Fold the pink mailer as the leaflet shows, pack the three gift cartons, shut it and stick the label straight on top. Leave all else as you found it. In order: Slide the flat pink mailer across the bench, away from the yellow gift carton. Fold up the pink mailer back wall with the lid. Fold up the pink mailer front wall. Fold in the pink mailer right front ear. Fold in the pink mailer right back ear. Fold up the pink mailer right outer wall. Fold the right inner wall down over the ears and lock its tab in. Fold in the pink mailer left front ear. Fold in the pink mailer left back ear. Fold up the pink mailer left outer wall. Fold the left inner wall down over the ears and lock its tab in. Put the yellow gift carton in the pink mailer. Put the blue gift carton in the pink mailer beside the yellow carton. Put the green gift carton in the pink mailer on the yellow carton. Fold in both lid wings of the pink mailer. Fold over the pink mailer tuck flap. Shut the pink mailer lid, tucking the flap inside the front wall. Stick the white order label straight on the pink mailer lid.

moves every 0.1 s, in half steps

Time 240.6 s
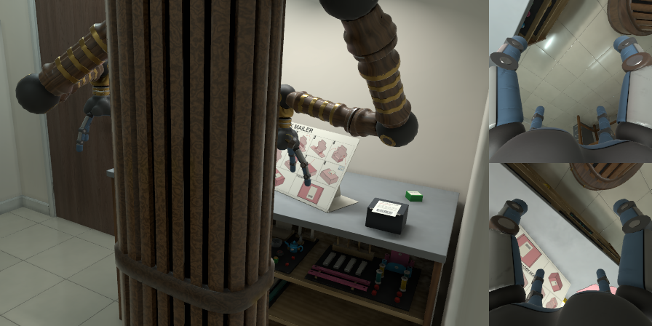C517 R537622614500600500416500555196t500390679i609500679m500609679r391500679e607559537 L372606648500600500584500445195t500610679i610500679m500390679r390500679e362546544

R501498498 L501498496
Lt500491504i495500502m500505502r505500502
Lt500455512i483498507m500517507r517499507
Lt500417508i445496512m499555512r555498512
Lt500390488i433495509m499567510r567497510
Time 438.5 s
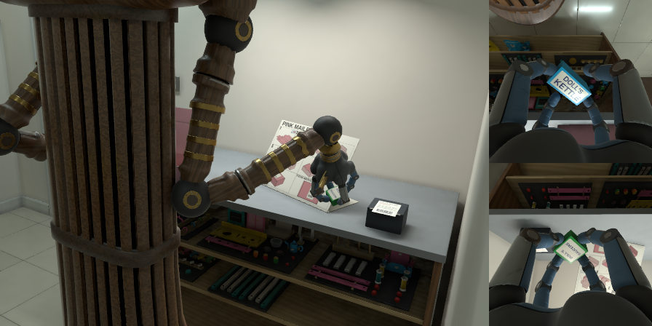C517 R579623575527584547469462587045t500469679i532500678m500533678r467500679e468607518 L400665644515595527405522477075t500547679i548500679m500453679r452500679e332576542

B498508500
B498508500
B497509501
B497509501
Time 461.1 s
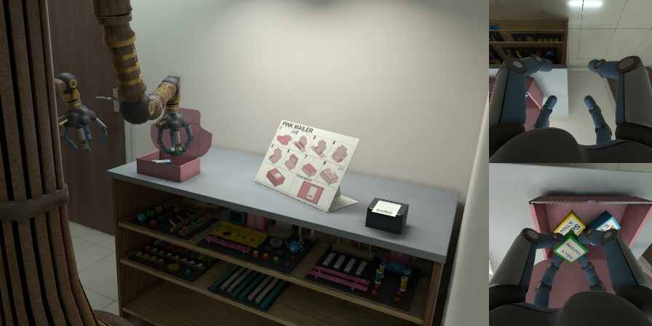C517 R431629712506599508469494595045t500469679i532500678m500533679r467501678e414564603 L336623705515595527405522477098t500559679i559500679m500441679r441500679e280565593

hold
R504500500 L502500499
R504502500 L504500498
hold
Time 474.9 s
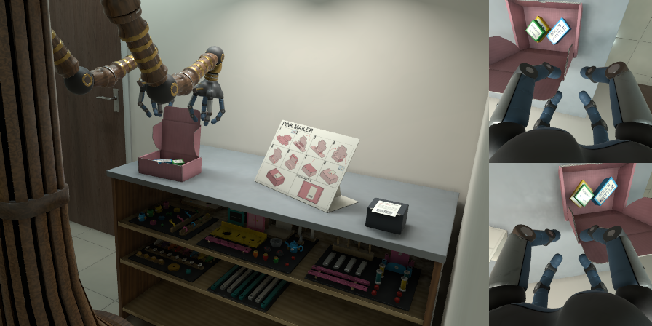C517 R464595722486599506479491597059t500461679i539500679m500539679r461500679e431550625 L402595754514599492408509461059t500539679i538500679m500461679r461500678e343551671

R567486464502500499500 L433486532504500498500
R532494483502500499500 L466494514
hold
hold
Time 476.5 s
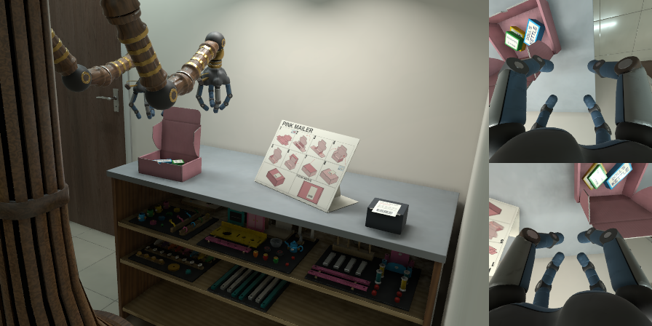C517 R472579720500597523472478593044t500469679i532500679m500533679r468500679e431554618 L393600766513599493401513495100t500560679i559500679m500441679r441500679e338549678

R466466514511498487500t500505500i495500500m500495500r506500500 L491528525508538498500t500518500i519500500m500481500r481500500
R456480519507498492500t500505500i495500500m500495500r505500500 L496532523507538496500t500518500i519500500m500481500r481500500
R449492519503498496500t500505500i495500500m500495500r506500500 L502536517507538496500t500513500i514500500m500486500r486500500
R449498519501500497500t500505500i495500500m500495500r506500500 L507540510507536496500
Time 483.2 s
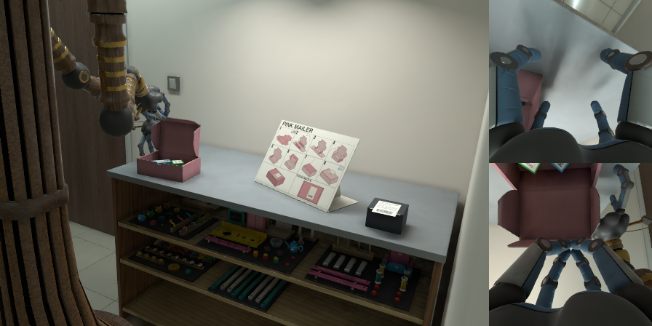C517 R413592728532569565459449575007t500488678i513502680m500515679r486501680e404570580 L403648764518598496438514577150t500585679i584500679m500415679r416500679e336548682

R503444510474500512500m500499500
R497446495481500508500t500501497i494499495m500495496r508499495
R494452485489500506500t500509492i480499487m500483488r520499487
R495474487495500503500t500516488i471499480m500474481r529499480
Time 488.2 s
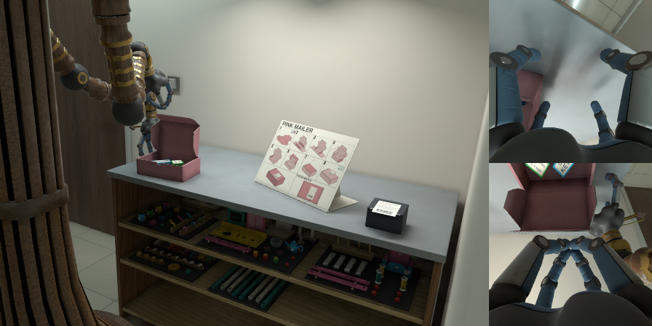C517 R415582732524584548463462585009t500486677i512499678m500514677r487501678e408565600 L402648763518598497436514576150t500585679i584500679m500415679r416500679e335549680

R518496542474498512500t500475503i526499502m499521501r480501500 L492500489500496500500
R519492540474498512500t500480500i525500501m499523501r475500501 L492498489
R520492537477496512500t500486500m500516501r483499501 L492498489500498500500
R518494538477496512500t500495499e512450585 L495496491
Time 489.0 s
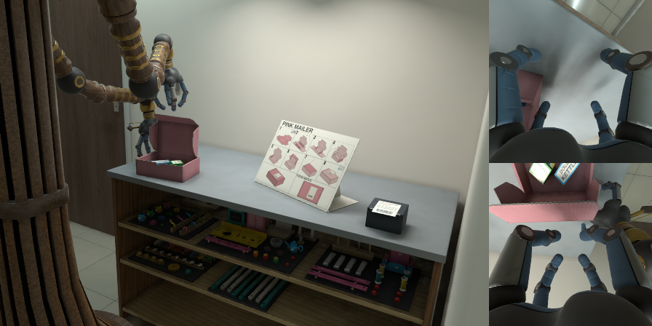C517 R421585747508598519464485592058t500461678i539499679m500539679r462501679e414548633 L401648761518598498434514574150t500585679i584500679m500415679r416500679e333552677

R498522492500500500500i499501500
R497520486
R497516486
R496514489
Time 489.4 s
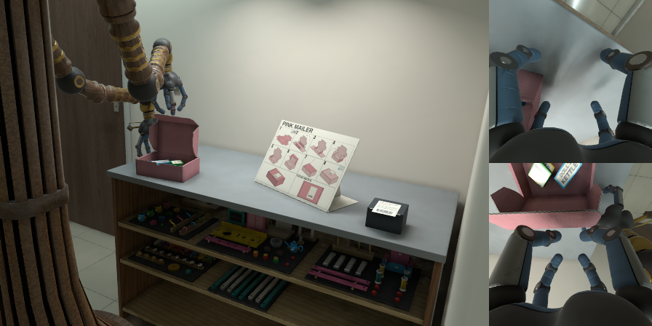C517 R420590744509598519464485592056t500462678i538500679m500538679r462500679e414549631 L400648761518598498434514574150t500585679i584500679m500415679r416500679e333552677

R496512489
R492510477
R488508466
R484508463
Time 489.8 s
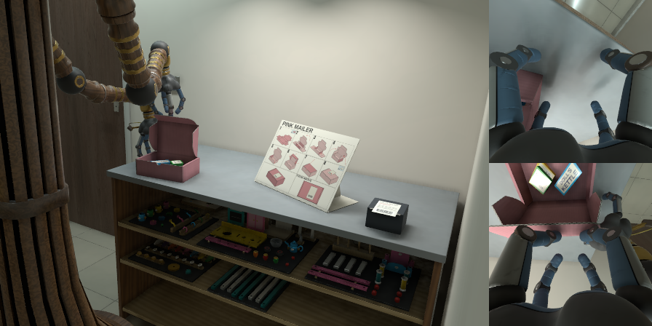C517 R418592740509598519464485592056t500463678i538500679m500538679r462500679e413552626 L401648761518598498434514574150t500585679i584500679m500415679r416500679e333552677

R484510463
R486512462t500500501
R487516464
R487520468t500499501
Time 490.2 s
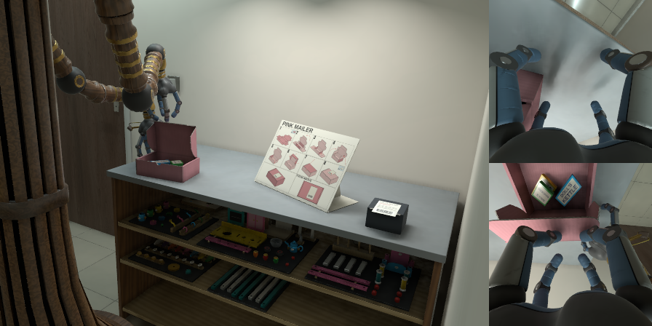C517 R415595732509598519464485592055t500463679i538500679m500538679r462500679e411557619 L401648761518598498434514574150t500585679i584500679m500415679r416500679e333552677

R487524473
R490530478
R493534483
R493534479504500498500
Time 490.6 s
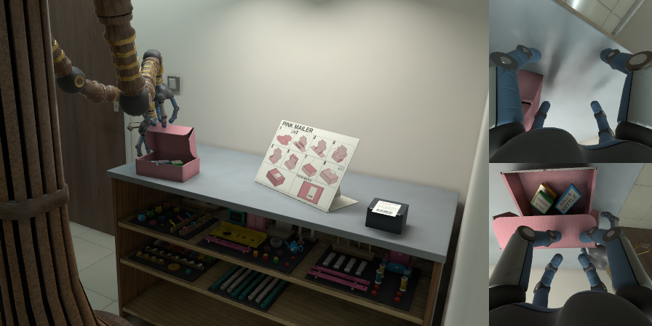C517 R413601728509598520464485592056t500462679i535501677m500538679r462500679e410559614 L400648761518598498434514574150t500585679i584500679m500415679r416500679e333552677

R492534473510500497500t500499500
R490532469513500495500i504498502
R489530467516500491500i505499503
R488530466521500489500i505499503r501499500
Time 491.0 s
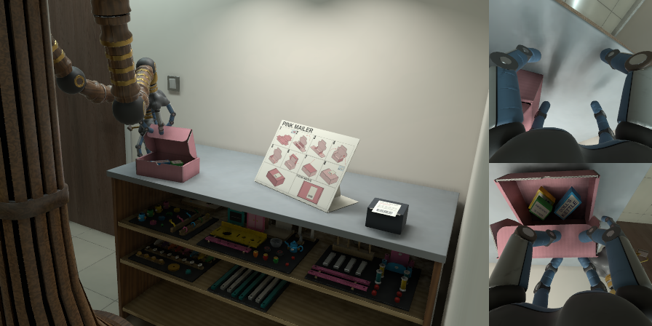C517 R410607722513595530463477590057t500462679i536499678m500538679r461501679e408565602 L401648761518598498434514574150t500585679i584500679m500415679r416500679e333552677

R487530464526500488500t500501500
R485530465529502486500i504500502
R486530466529502486500
R488534470529500486500i503502501
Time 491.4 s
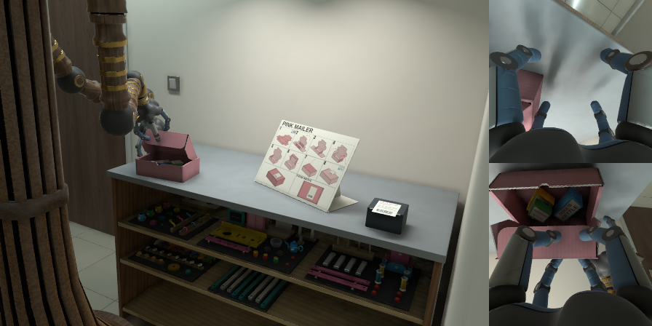C517 R407613715522585548460463584056t500463679i538498679m500538679r461501679e404570582 L401648761518598498434514574150t500585679i584500679m500415679r416500679e333552677

R489536472531500485500r502499499 L499498498
R489538472532500487500r502498499
R490538474532500487500i501503501
R491538475531500485500r502498499
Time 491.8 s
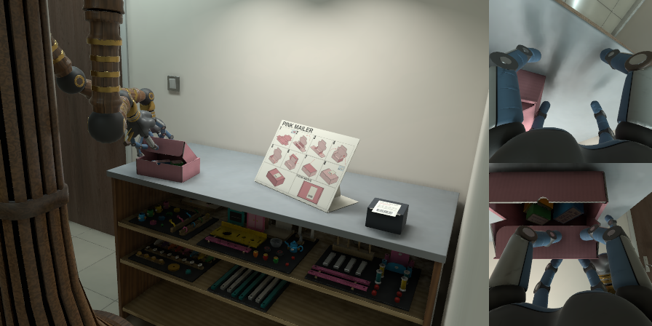C517 R405621710529570565455450574056t500463679i540499680m499539679r462501679e401571563 L400648761518598498434514574150t500585679i584500679m500415679r416500679e333552677

R492536477529500486500i499503500m501499500
R494524485519500492500
Rr502498500
Ri498503499
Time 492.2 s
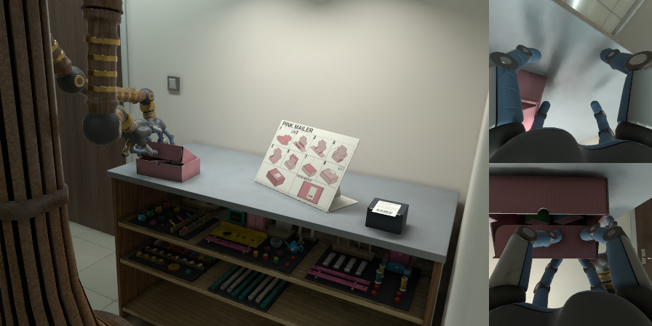C517 R404624708532561572453444568057t500463679i540500680m499539679r462500679e400570555 L400648761518598498434514574150t500585679i584500679m500415679r416500679e333552677

Ri497503499m502497499r503498500
R499500498t500499500
R498508492i496502499
R498516488496502502500m502497499r503498499
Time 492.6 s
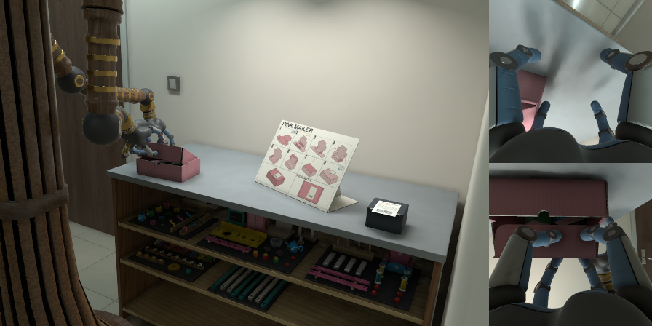C517 R404626707532562572453445569058t500462679i540500680m500539679r462500679e400570555 L400648761518598498434514574150t500585679i584500679m500415679r416500679e333552677

R498520488495502503500
R498522488495502503500i495502498m502496499
R499522489495500503500
R497520490493500504500
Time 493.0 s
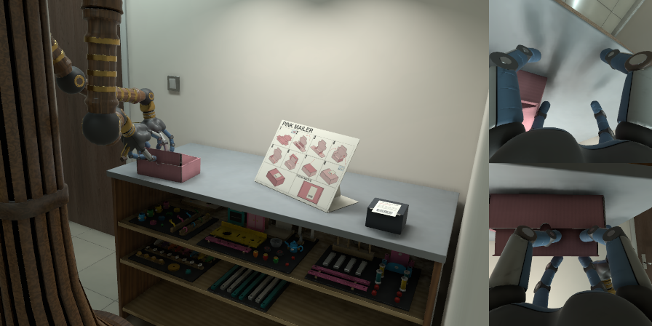C517 R403630705531565569454447571057t500462679i538500679m500538679r463500679e400570555 L400648761518598498434514574150t500585679i584500679m500415679r416500679e333552677

R495520487m501497499r502498499
R494518485m501497498
R495520487i500499500r501498499
R498524492i502498501
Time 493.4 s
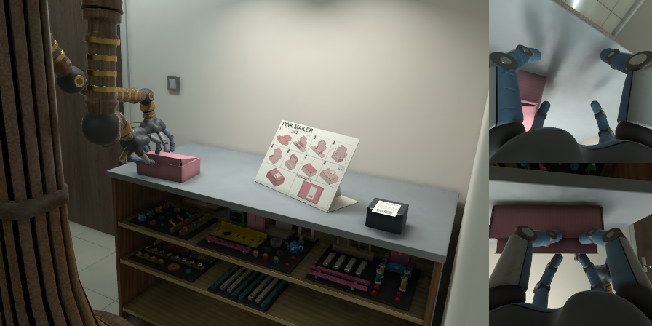C517 R402635703531567568455447572055t500462679i533503677m501536678r463499679e400570554 L400648761518598498434514574150t500585679i584500679m500415679r416500679e333552677

R500528496i504497502
R502530499i506496503m500499500r501499499
R500524500i502499501
R499522498m499500501r499500500
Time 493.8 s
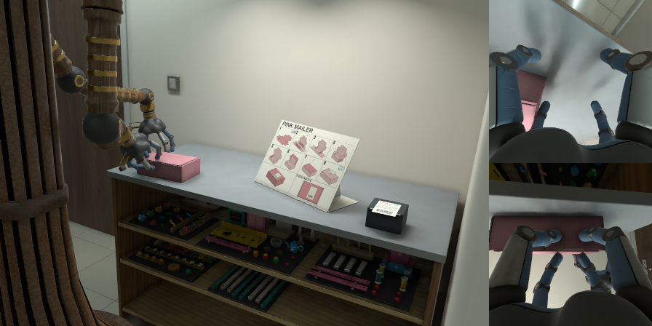C517 R402641703531567568455447572054t500462679i538500679m501535678r464498678e400570555 L401648761518598498434514574150t500585679i584500679m500415679r416500679e333552677

R499512498m500501501
Rr499501501
Rm500501501
Rm501502501
R501496497t500503500i496500500m501501501r502501501 L502494499t500497500i498500500m500503500r503500500
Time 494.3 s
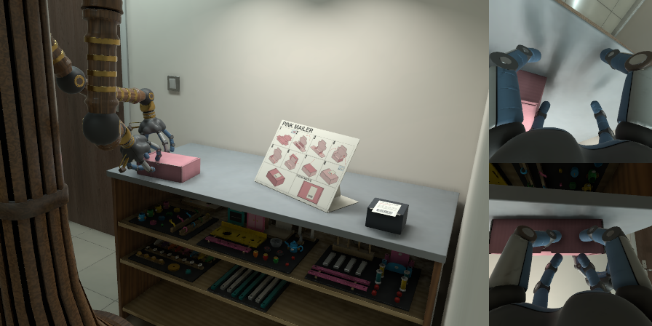C517 R402642703531567568455447572055t500462679i538500679m500537679r462499679e400570555 L400648761518598498434514574150t500585679i584500679m500415679r416500679e333552677

R500472491498500501500t500509500i494500500r500501500 L508476507t500491500i492500500m500509500r508500500
R500442484496500502500t500505500 L512452514t500488500i489500500m500513500r512500500
R515420474491500505500t500505500i494500500 L508426511i489500500m500512500r512500500
R534412461485500506500i498500499m500497499r502500500 L500412500t500494500i488500500m500512500r512500500
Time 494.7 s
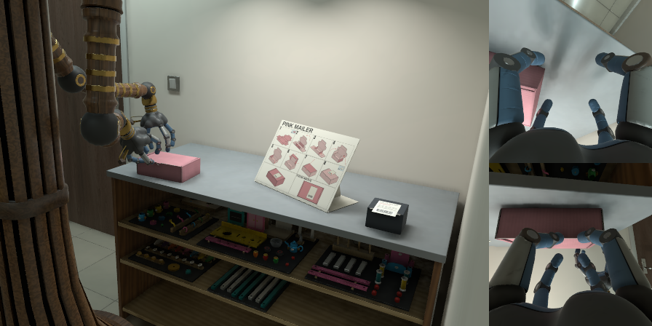C517 R404631700529570565456449574049t500468679i532500679m501537679r463500679e399570551 L402638764518598498434514574128t500574679i575500679m500426679r426500679e334551678

R549430439480502509500t500506497i491500496m499489496r510500497 L484412484500492500500t500497500i488500500m500512500r512500500
R560458417476504511500t500502500i497500500m499497500r502500500 L463426466501482502500t500496500i488500500m500512500r512500500
R564482404474506512500t500502501m500496501r504500501 L439458442501470502500t500492500i488500500m500512500r512500500
R565498398474506512500m500498502r502500502 L420486425503462501500t500488500i488500500m500512500r512500500
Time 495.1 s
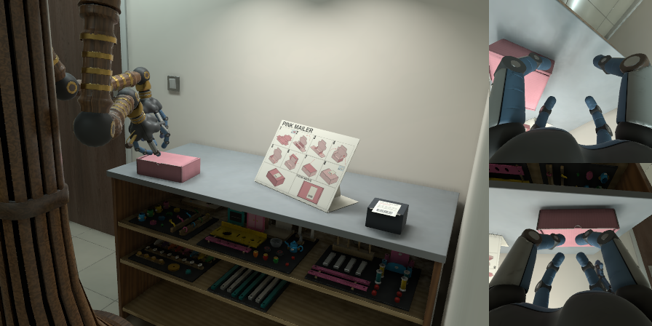C517 R415621682524582552462459583041t500472679i527500678m500532679r467500678e398568541 L395623757518598502425512565109t500568679i561500679m500440679r440501679e327559667

R568506395474506512500m500496500 L410500415502458499500t500488500i488500500m500512500r512499500
R568508395473506513500r504500500 L409502413502456499500t500487500i487500500m500512500r512499500
R570508394473508513500 L407504414502454499500t500487500i487500500m500512500r512500500
R565508398474508512500m500499500 L407504414503454496500t500487500i487500500m500512500r512500500
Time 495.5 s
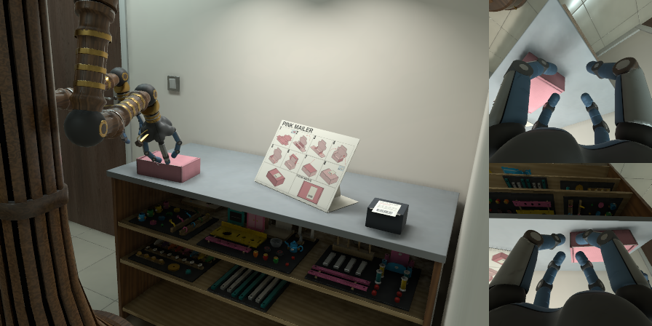C517 R430623659517592535469472591037t500473679i528500679m500529679r471500679e396566532 L375622739517598511408512537079t500552679i547500679m500454679r454500679e310569642

R542506434483504507500 L406504412503456496500t500487500i487500500m500512500r513500500
R515502474492502502500t500500499 L406504412503456496500t500487500i494500500m500511500r507500500
L406504415503456494500t500488500i494500500m500505500r506500500
R500500500 L406504415505456493500t500494500i496500500m500504500r504500500e421488384
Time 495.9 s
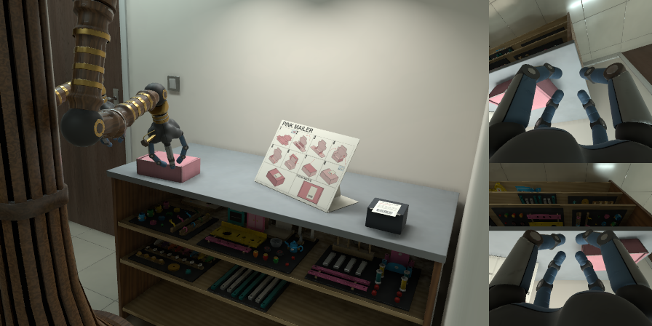C517 R435623650515595528472477593036t500473679i528500679m500528679r472500679e395565531 L354623721516597519401516504050t500536679i536500679m500466679r465500679e293570617

L407502412504456491500t500498499i495500499m500503499r505500499e423476380
L411502416504458491500t500499500i498500500m500502500r502500500
L444502447502472495500i499500500
L482502480
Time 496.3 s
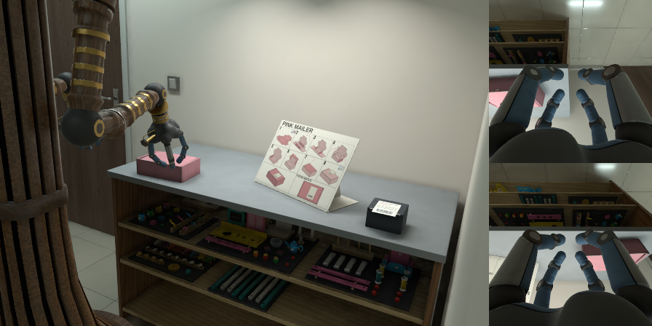C517 R435623650515595527472478593036t500473679i528500679m500528679r472500679e395565531 L336623705516595527405522477045t500533679i532500679m500468679r468500679e280565593

Lt500499500
L501500502
hold
hold
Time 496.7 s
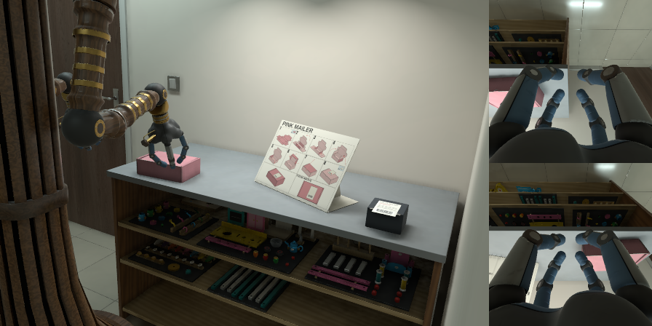C517 R435624650515595527472478593036t500473679i528500679m500528679r472500679e396565531 L337623705515595526405522476045t500532679i532500679m500468679r468500679e280565593

L498500496
hold
hold
L500500500
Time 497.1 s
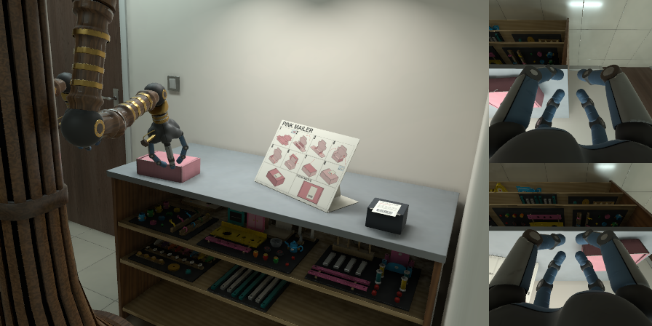C517 R435623650515595527472478593036t500473679i528500679m500528679r472500679e395565531 L336623705515595526405522476045t500532679i532500679m500468679r468500679e280565593

hold
hold
B500498500
B500491500
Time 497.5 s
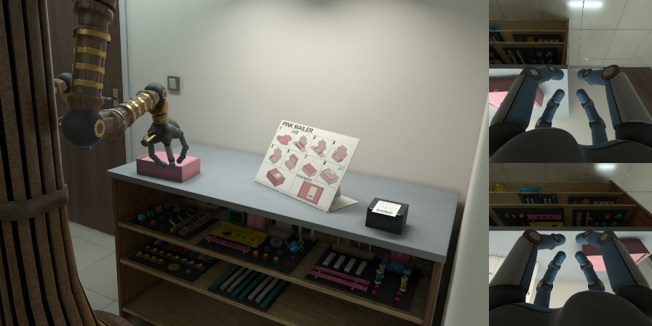C517 R435623650515595527472478593036t500473679i528500679m500528679r472500679e396565531 L337623705515595526405522476045t500532679i532500679m500468679r468500679e280565593

B500480500
R504500495500500500500 B500468499
B500458499
B500450499
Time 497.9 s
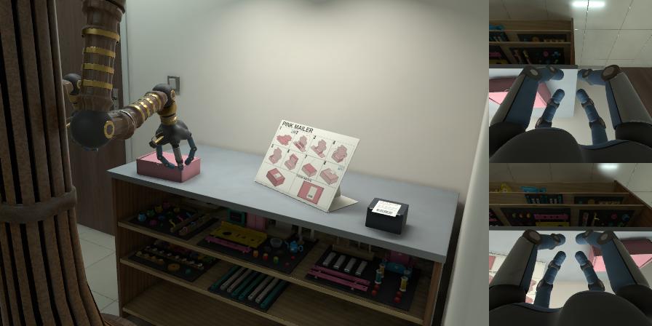C517 R446623644516595527472479593036t500473679i528500679m500528679r472500679e407565525 L348623699516595526405522477045t500532679i532500679m500468679r468500679e291565587

R503500496 B500445499
B500442499
B500442499
B500444499
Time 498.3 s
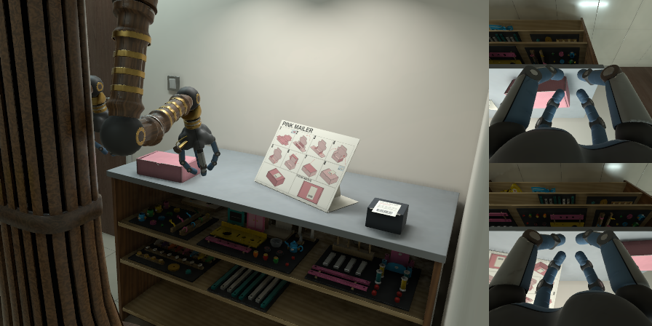C517 R469624630515595527472478594036t500473679i528500679m500528679r472500679e429565512 L371623686515595526405522477045t500532679i532500679m500468679r468500679e313565575

B500447499
B500453499
B500461499
B500470499
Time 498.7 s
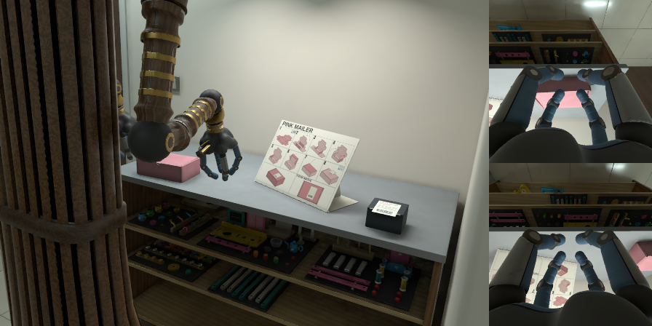C517 R488624619515595527472478594036t500473679i528500679m500528679r472500679e447565502 L390623675515595526405521477045t500532679i532500679m500468679r468500679e332565565

B500480500
hold
hold
hold
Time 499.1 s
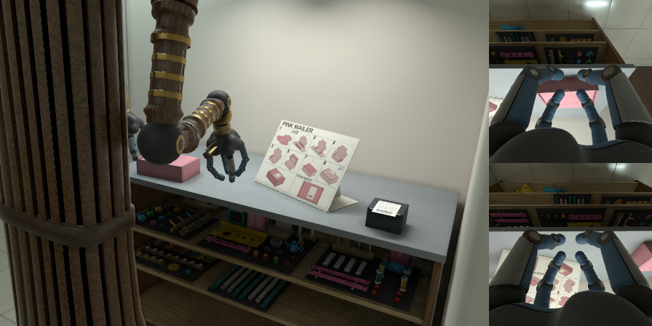C517 R492624617515595527472478594036t500473679i528500679m500528679r472500679e452565499 L394623673515595526405522477045t500532679i532500679m500468679r468500679e336565562

hold
hold
hold
hold
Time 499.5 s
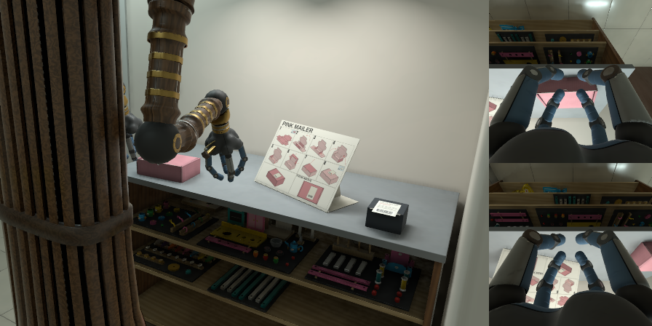C517 R492623617515595527472478594036t500473679i528500679m500528679r472500679e451565499 L393623673516595526405522477045t500532679i532500679m500468679r468500679e336565562

hold
hold
hold
R550504475512518500500 L487492551498498501500
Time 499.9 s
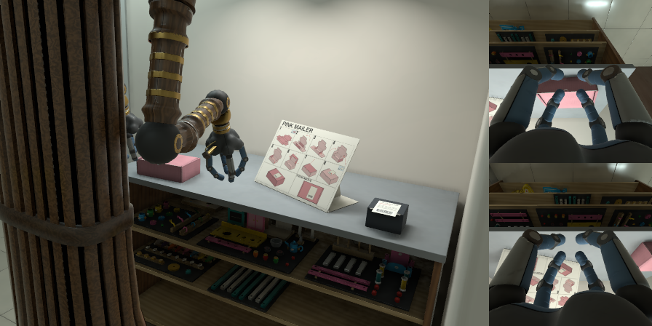C517 R492624617515595527472478594036t500473679i528500679m500528679r472500679e451565499 L394623673516595526405522477045t500532679i532500679m500468679r468500679e336565562

R600508449526536502500 L477486599498496501500
R620510440531542503500 L475484619497494502500
R623508441532542505500 L474482618497494502500
R620508440535540506500 L474482618497494502500
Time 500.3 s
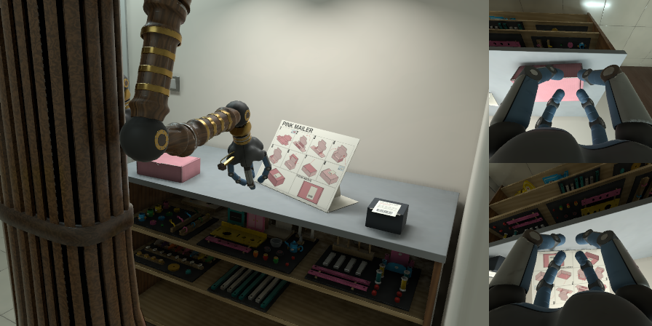C517 R516625606522589540500458591036t500473679i528500679m500528679r472500679e444561490 L389620697514596524406520473045t500532679i532500679m500468679r468500679e348570583

R619510438535540506500 L473482616
R619508438534540508500 L473482616499494503500
R619510438535538510500 L473482616499494503500
R622510439538536511500 L473482616497494504500
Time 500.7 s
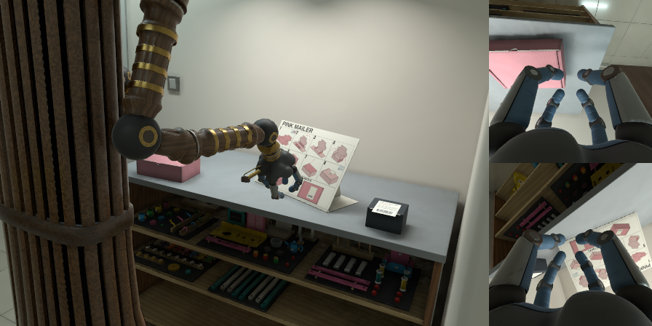C517 R542627594531578555529438573036t500473679i528500679m500528679r472500679e441560489 L383617724512597523407519470045t500532679i532500679m500468679r468500679e360570607

R622510439538536511500 L475484608497494504500
R620510440537534514500 L486488565
R619510438538532515500 L495494519
R619510438539530517500
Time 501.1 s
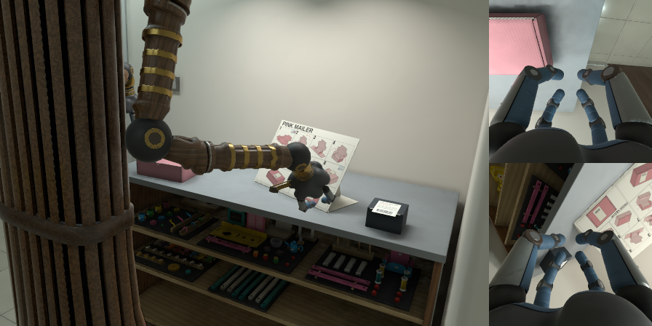C517 R569629582538564567551425543036t500473679i528500679m500528679r472500679e447564496 L380615740510597521407517467045t500532679i532500679m500468679r468500679e365566623

R616510440537528518500
R594508455531522515500
R571506467525516511500
R562504472519514510500
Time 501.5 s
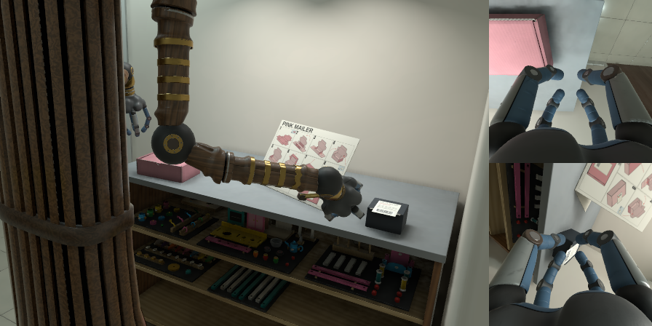C517 R590631571542551575565425514036t500473679i528500679m500528679r472500679e459569513 L380615739510597522407517467045t500532679i532500679m500468679r468500679e365567622

R558504472519512510500
R550506475517510509500
R545506477515510510500
R543504478513508511500e577488585
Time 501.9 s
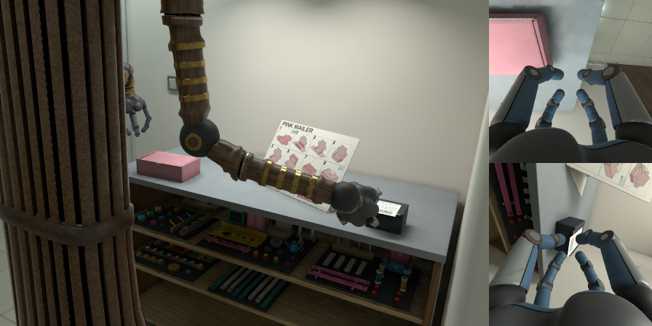C517 R602632566545542579571429498036t500473679i528500679m500528679r472500679e475570536 L380615739510597522407517467045t500532679i532500679m500468679r468500679e365567622

R543502478512508509500e584480565
R544502476512508509500e589474553
R531500485508504507500e564480533
R512498493504502503500e525492511
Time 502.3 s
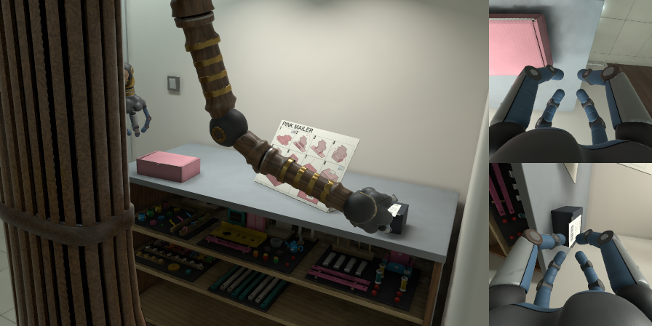C517 R611633562546537580574434487036t500473679i528500679m500528679r472500679e492565547 L380615739510597522407517467045t500532679i532500679m500468679r468500679e365567622

hold
hold
hold
hold
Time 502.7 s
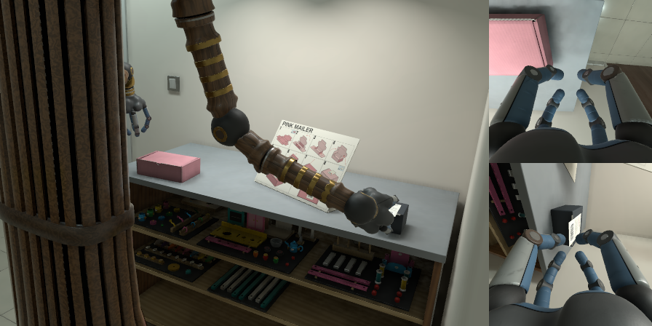C517 R611633561547537580574434487036t500473679i528500679m500528679r472500679e492565547 L380615739510597522407517467045t500532679i532500679m500468679r468500679e365567622

hold
L498500501
hold
R497498499
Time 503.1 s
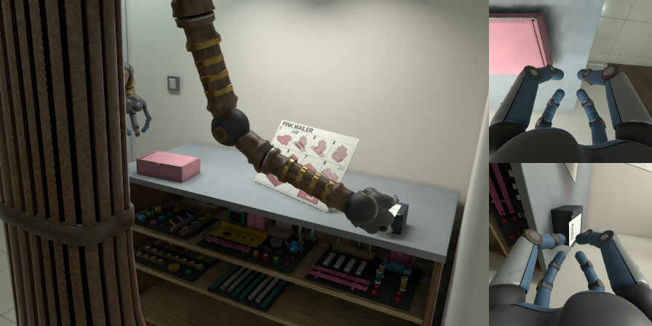C517 R611633562547537580574434487036t500473679i528500679m500528679r472500679e492565547 L380615739510597522407517467045t500532679i532500679m500468679r468500679e365567622

hold
hold
R510506517
R520512537
R527514544
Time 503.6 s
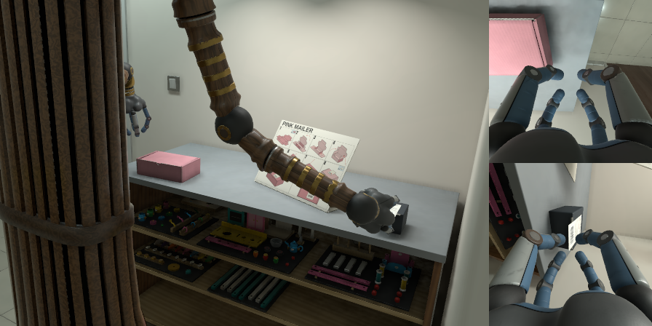C517 R614635567547537580574434487036t500473679i528500679m500528679r472500679e495564549 L380615739510597522407517467045t500532679i532500679m500468679r468500679e365567622

R525516541
R521512534
R515510526498500501500
R512506521
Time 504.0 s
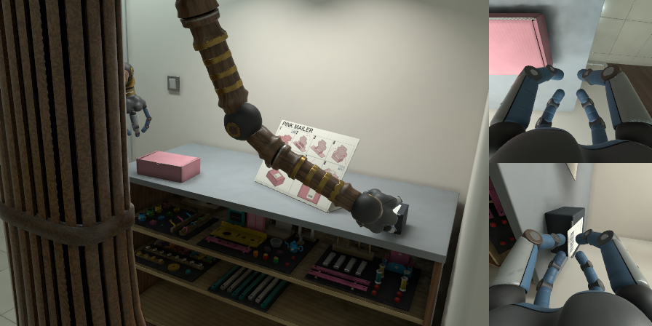C517 R619638574546537580574434487036t500473679i528500679m500528679r472500679e501562551 L380615739510597522407517467045t500532679i532500679m500468679r468500679e365567622

R508504518
R502502512
hold
hold
hold
